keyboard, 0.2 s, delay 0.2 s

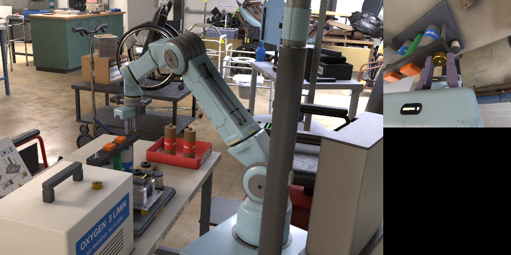R -187 494 1411, 0 100 -1, 57 1 82, 25. Base. Camera 735, 1 32 95, 100 -4 0

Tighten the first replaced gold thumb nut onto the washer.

> z15
